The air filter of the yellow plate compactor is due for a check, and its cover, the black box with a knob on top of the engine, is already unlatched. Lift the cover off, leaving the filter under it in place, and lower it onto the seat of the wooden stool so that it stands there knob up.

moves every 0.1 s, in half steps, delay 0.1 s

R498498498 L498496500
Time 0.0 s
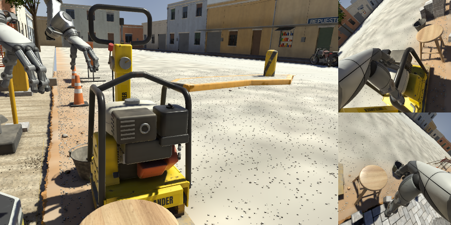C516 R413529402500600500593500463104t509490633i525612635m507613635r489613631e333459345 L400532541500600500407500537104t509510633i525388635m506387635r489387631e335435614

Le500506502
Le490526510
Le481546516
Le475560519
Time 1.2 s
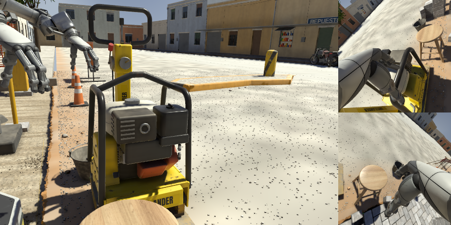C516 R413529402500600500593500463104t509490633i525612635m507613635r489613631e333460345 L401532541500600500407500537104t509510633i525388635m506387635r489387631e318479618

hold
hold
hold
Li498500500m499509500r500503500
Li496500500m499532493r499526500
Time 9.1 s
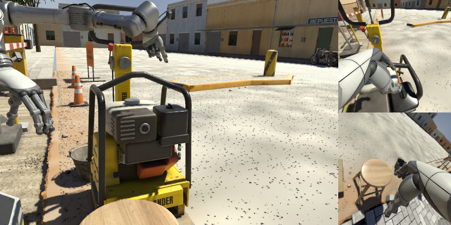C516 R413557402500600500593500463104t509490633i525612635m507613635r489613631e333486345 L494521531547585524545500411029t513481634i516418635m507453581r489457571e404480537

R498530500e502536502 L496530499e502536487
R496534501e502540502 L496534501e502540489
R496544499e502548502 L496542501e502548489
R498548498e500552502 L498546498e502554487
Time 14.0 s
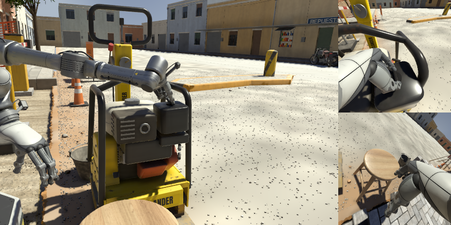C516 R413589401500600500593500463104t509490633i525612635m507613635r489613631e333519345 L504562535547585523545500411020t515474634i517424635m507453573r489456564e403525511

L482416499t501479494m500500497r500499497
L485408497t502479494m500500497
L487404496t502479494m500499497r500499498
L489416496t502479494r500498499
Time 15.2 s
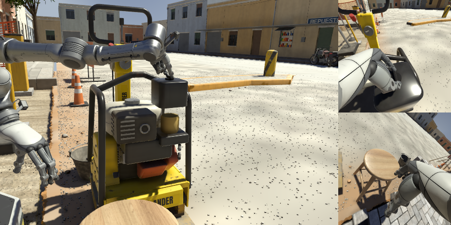C516 R413589402500600500593500463104t509490633i525612635m507613635r489613631e333519345 L502537534547585524545500411020t515474634i517424635m507452568r489453560e404514509

L494498489500504500500t501479494
L497496472500508500500t501479494
L504496444500516498500t501479494
L509494419500524498500t501479494
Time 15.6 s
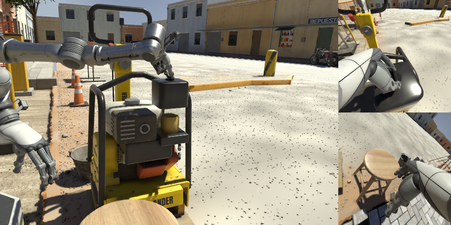C516 R413589402500600500593500463104t509490633i525612635m507613635r489613631e333519345 L503537528549585521540500408020t515474634i517424635m507452568r489453560e404514507

L510496402500530500500t501479494
L512496394500534500500t501479494
L508498393500536500500t501479494
L502502394500538498500t501479494
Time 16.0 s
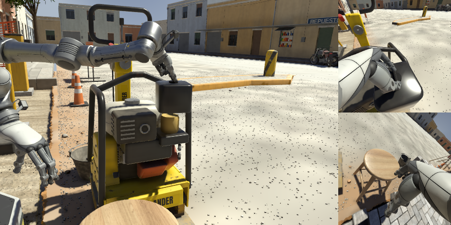C516 R413589402500600500593500463104t509490633i525612635m507613635r489613631e333519345 L507536507552585510518500402020t515474634i517424635m507452568r489453560e402515499

L491508400500538498500t501479494
L484514407500538500500t501479494e499548516
L477516413500540500500t501479494e498552523
L473518420500540500500t501479494
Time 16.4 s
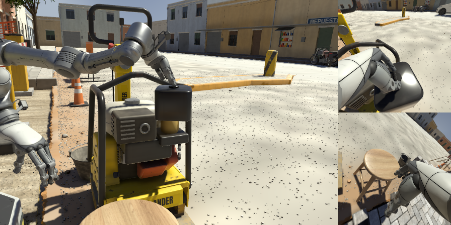C516 R413589402500600500593500463104t509490633i525612635m507613635r489613631e333519345 L505539486553585496491501400020t515474634i517424635m507452568r489453560e402525503

L469522424498540500500t501479494
L469522424498540500500t501479494
L469522424498540500500t501479494
L469522422500540500500t501479494
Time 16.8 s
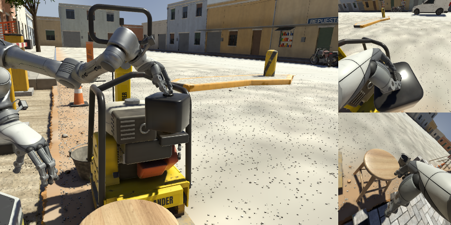C516 R412589402500600500593500463104t509490633i525612635m507613635r489613631e333519345 L499544469550585481464500407020t515474634i517424635m507452568r489453560e401536506

L469522422500540500500t501479494
L469522422500538500500t501479494e492526501
L469520424498538500500t501479494
L469522424498540500500t501479494
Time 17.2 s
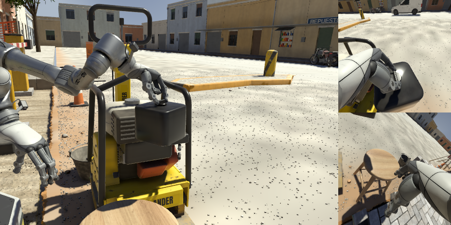C516 R412589402500600500593500463104t509490633i525612635m507613635r489613631e333519345 L493549453543585469440501420020t515474634i517424635m507452568r489453560e399542507

L469522422498540500500t501479494
L469522422500540500500t501479494
L471522422500540500500t501479494
L471520424500540500500t501479494e494508491
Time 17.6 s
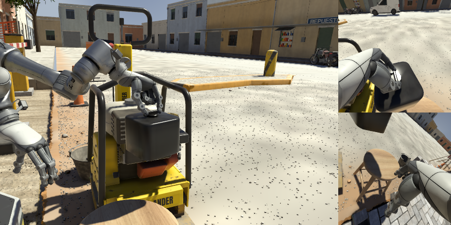C516 R412589402500600500593500463104t509490633i525612635m507613635r489613631e333519345 L487554436532585458420501440020t515474634i517424635m507452568r489453560e397547505

L471520422498540500500t501479494e496504489
L471520424498538500500t501479494e495504485
L471522424498538500500t501479494e494504477
L473522422500540500500t501479494e493500475
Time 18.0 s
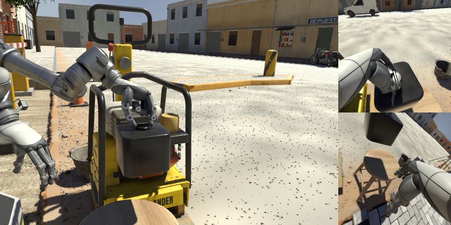C516 R412589402500600500593500463104t509490633i525612635m507613635r489613631e333519345 L481560420519585451407500464020t515474634i517424635m507452568r489453560e396548503

L473526424500540500500t501479494e492498471
L476534425500538500500t501479494e490500469
L479550431498536500500t501479494e490504467
L484566438498534500500t501479494e485508466
